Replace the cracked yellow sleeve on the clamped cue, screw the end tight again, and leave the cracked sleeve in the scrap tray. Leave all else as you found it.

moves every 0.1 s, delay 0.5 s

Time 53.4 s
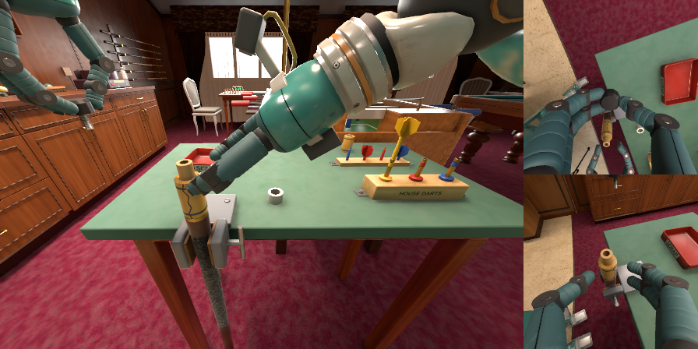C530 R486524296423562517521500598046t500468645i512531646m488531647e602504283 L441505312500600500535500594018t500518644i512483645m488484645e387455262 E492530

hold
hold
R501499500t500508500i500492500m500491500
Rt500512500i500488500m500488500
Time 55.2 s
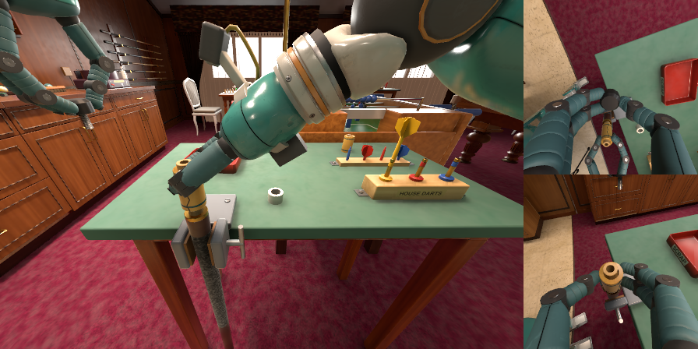C529 R483522298423562517521500598024t500479645i512521646m488521646e600505288 L443508313500600500535500594018t500518644i512483645m488484645e390458263 E492530

R494500537499508500500
R493507545500510500500
R493511548500511499500
R492511548500511499500
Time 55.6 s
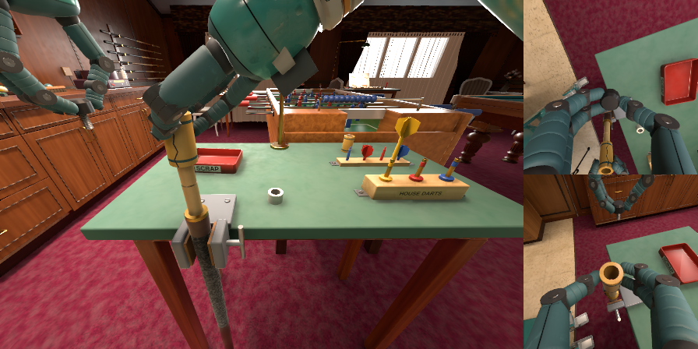C530 R481505298423562518522500598024t500479645i512521646m488521646e596493292 L441505312500600500535500594018t500518644i512483645m488484645e388455262 E492530

R492510547500511499500
R493510547500511499500e482498507
R493510547500511499500e481497507
R492511547500511499500e478498506
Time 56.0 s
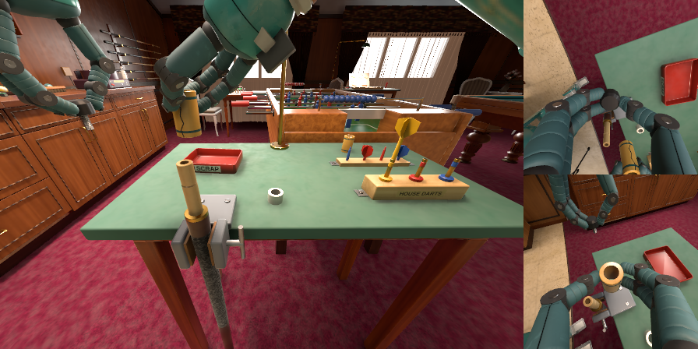C529 R480509319427563528537501593024t500479645i512521646m488521646e593496295 L443508313500600500535500594018t500518644i512483645m488484645e390458263 E492530

R492514546499511499500
R493518544499512499500
R494527538500512499500
R494534532500510499500
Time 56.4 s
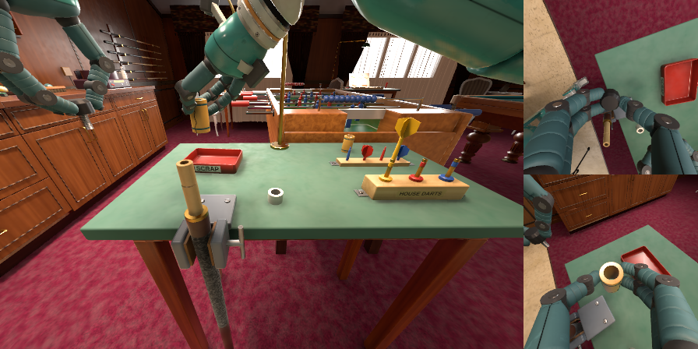C529 R476514340434564539551501586024t500479645i512521646m488521646e584496298 L443508313500600500535500594018t500518644i512483645m488484645e390458263 E492530

R496541522500508499500
R498542514501507500500e486516493
R499536506e492514494
R500527501
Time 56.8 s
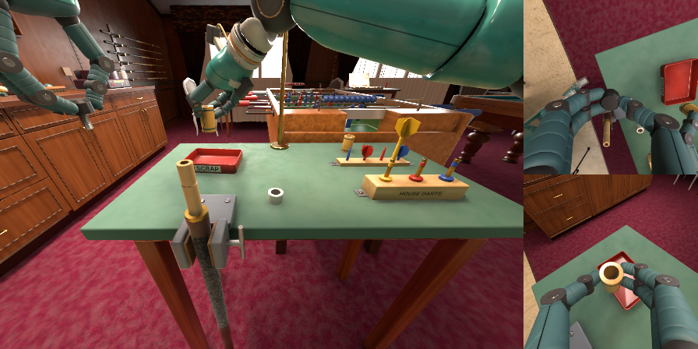C529 R473523360443566549565501576024t500479645i512521646m488521646e573497300 L443508313500600500535500594018t500518644i512483645m488484645e390458263 E492530

R500520499
R500514500
R500508500
hold
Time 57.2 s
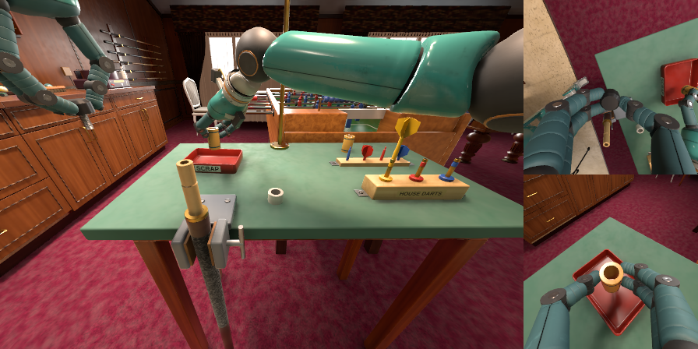C529 R472539367448566554572500569024t500479645i512521646m488521646e566503297 L443508313500600500535500594018t500518644i512483645m488484645e390458263 E492530

hold
Rt500511497i500492498m500491498
Rt500504499i500497499m500497499
Rt500499500i500501500m500501500
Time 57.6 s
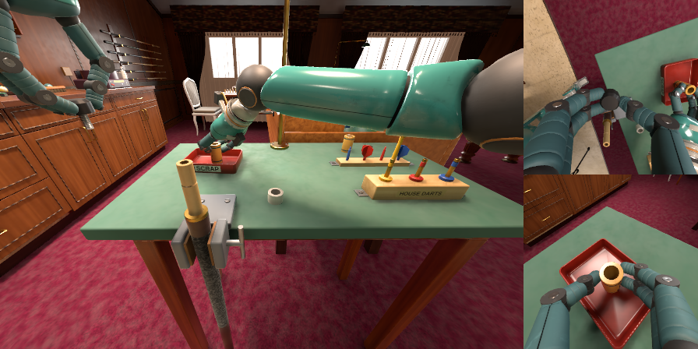C529 R472546367448566554572500569024t500479645i512521646m488521646e565506296 L443508313500600500535500594018t500518644i512483645m488484645e390458263 E492530

Rt500498500i500502500m500502500
Rt500497500i500503500m500503500
Rt500496500i500504500m500504500
Rt500490500i500510500m500510500
hold
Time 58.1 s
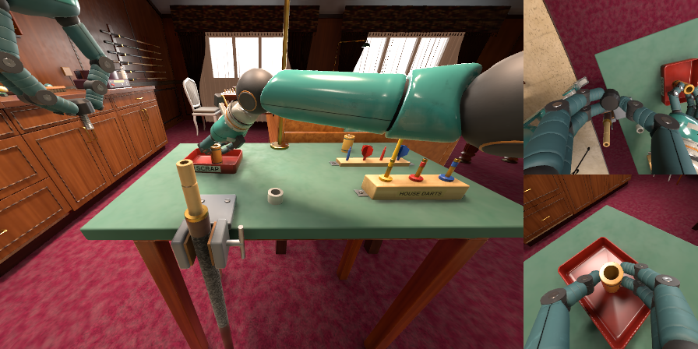C529 R472546367448566554572500569026t500478645i512521646m488521646e565506296 L443508313500600500535500594018t500518644i512483645m488484645e390458263 E492530

hold
Rt500497500
R500498500
R500486500
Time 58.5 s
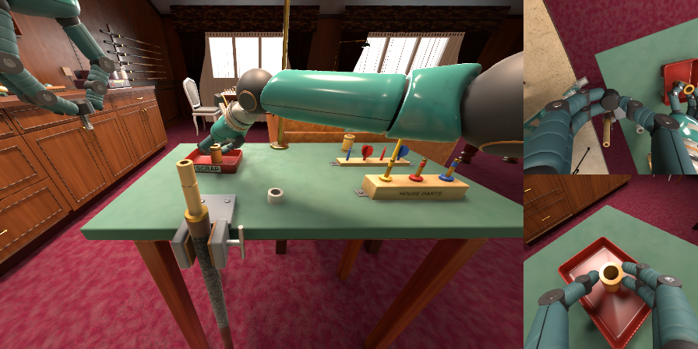C529 R472546367448566554572500569033t500475645i512525646m488525646e565506296 L443508313500600500535500594018t500518644i512483645m488484645e390458263 E492530

R503474501
R515468503500502500500
R529470505500505500500e525487505
R542480506500507500500
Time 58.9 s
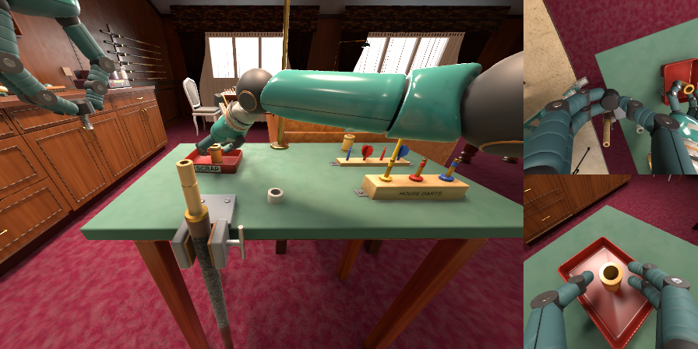C529 R472546367448566554572500569049t500467645i512532646m488533647e565506296 L443508313500600500535500594018t500518644i512483645m488484645e390458263 E492530

R550491508500508500500
R553498509500509500500
R552499509500509500500e535499491
R552500509500509500500e535497490
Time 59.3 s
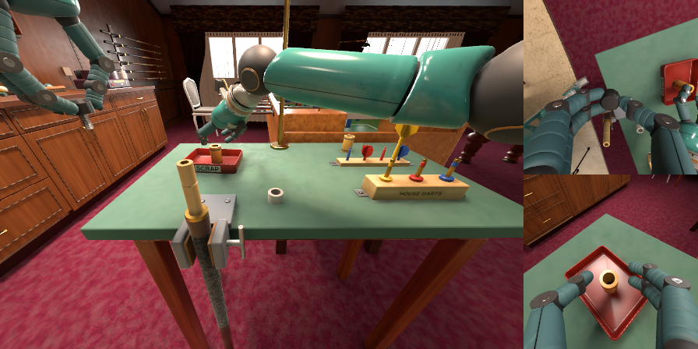C529 R476535368449566555574500568049t500466645i512533646m488533647e572501298 L443508313500600500535500594018t500518644i512483645m488484645e390458263 E492530

R553500509500509500500e533498489
R553501508500508500500e532498488
R552499509501508500500e530497487
R552499509501509500500e528496486
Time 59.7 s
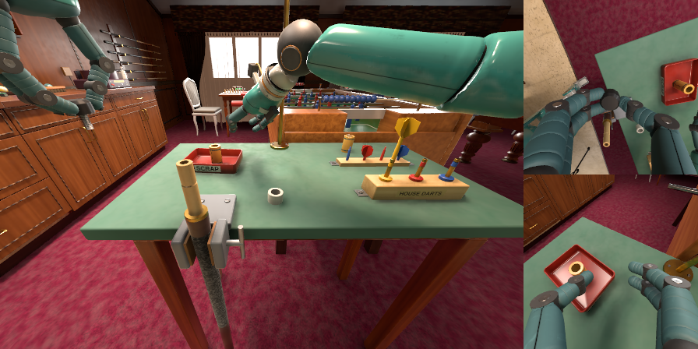C530 R496528370457566562582500558049t500466645i512533646m488533647e586499293 L441506312500600500535500594018t500518644i512483645m488484645e388455262 E492530

R553500509500509500500e527495486
R553501509500508500500e525494486
R553501509500508500500e523494486
R553500509501509500500e521493486
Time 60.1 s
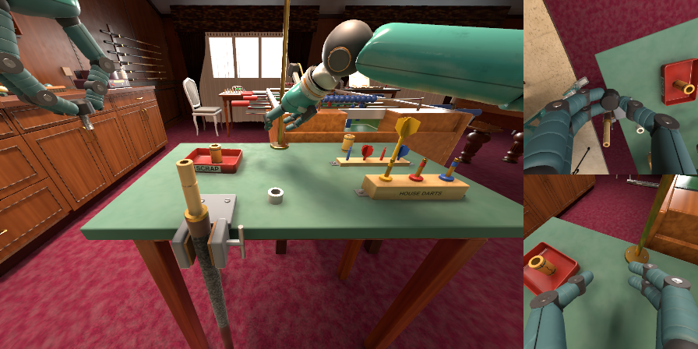C529 R522531376465566567588500547049t500466645i512533646m488533647e602500290 L443508313500600500535500594018t500518644i512483645m488484645e390458263 E492530

R553502508500510500500e519493487
R551502508500509500500e517494488
R548505508501508500500e514496489
R538509507501506500500
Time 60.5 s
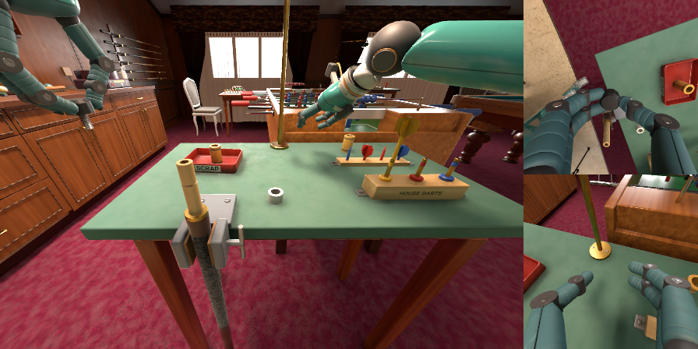C529 R545531380473565571594500535049t500466645i512533646m488533647e613497284 L443508313500600500535500594018t500518644i512483645m488484645e390458263 E492530

R526509505500504500500
R512508502500502500500
R503502501
hold
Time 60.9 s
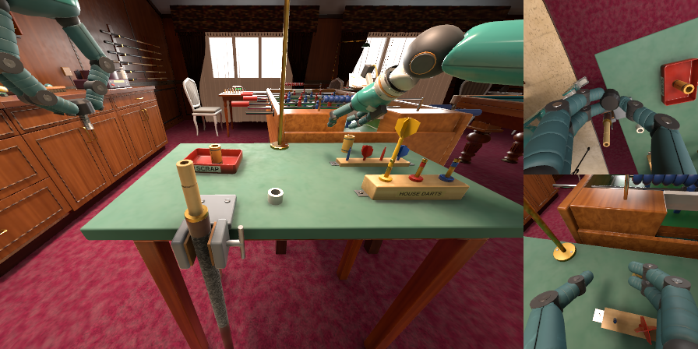C529 R571533384484565575598500521049t500466645i512533646m488533647e621495278 L443509313500600500535500594018t500518644i512483645m488484645e390459263 E492530

hold
Lt500471486i500527486
hold
hold
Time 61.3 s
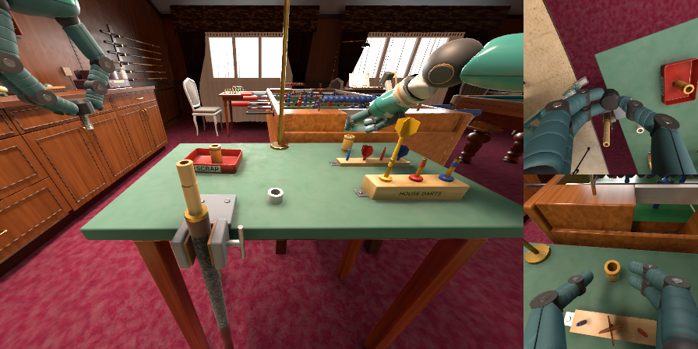C530 R576532384487564576599500517049t500466645i512533646m488533647e620493275 L441506312500600500535500594018t500518644i512483645m488484645e388456262 E492530

R500510502t500501500i500499500m500499500
R500519506499501500500t500507499i500495500m500495499
R499523510t500502500i500499500m500498500
R498520513t500508498i500494499m500493499
R498518514t500499501i500500501m500500501
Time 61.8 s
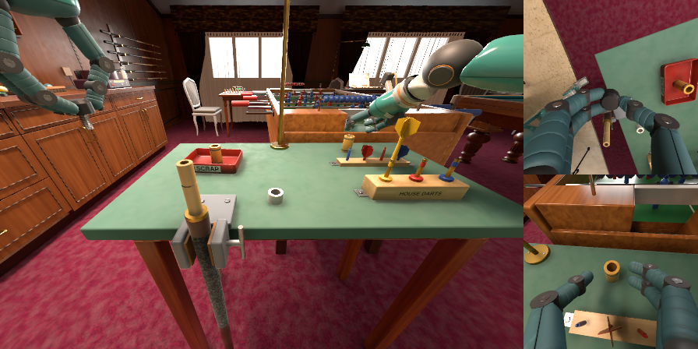C529 R578535386487564576599500517049t500466645i512533646m488533647e622496276 L443508313500600500535500594018t500519644i512483645m488485645e390458263 E492530

R498514513
R499508507i500502501
Rm500501500
Rt500499500
